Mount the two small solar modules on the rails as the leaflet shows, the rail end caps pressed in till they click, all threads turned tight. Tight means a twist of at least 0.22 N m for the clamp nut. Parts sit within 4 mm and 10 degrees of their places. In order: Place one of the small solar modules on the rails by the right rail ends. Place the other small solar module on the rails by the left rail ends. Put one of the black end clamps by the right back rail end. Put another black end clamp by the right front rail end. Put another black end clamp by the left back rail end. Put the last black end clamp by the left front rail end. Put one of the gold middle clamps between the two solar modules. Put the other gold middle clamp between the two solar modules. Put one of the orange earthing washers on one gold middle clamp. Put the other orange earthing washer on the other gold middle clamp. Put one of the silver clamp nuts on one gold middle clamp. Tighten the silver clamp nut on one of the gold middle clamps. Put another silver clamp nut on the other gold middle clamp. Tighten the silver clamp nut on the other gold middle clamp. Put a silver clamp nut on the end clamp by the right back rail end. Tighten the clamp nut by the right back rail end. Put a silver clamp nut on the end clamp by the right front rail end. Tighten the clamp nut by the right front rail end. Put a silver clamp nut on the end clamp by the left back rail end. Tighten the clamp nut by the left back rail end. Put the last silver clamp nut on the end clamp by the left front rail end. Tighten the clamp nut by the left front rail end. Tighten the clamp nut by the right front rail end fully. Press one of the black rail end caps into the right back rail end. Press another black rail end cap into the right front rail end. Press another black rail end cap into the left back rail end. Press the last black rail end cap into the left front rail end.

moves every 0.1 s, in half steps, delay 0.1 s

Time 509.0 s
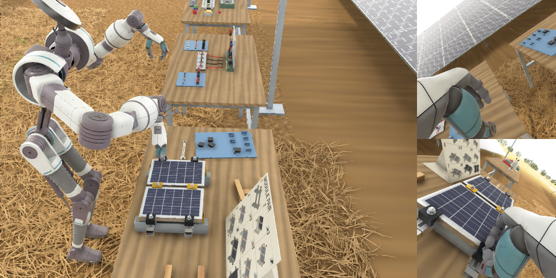C535 R455784615500600500516500401000t524544633i527572636m509556579e405697543 L429740815500600500400500503040t521472653i533411655m509412655e321758842

R502500498500396498500t500499500i500501500
R501498496500394498500t500498500i500501500
R501500496500392498500t500496500i499503500
R503498496502390498500t500496500
R502500498502396498500t500498500i499503500m500499503e383498440
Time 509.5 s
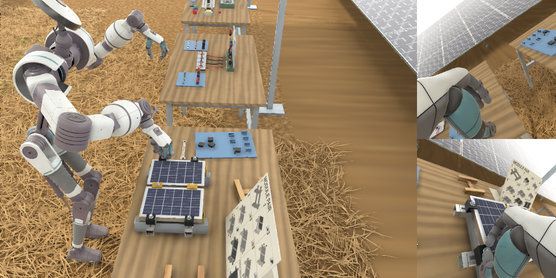C535 R456784615499600499589501454005t524540633i527575636m509556579e381695527 L429740815500600500400500503040t521472653i533411655m509412655e321758842

R502498500502402498500t501500500i500502499m500499507
R502498500504412499500m500500507
R502500500504424499500m500500508e445494480
R502498500504432499500m500500507
R502498500502436500500m500499505
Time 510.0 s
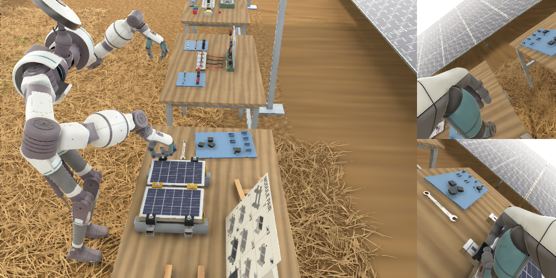C535 R456784615499600499597501525007t524539633i526577635m509555587e366693520 L429740815500600500400500503040t521472653i533411655m509412655e321758842

R504498501502440500500
R504500501502444500500
R502500500502446500500m500500501e513484506
R502500502502446500500e513496504
R502498502502444500500e515516505
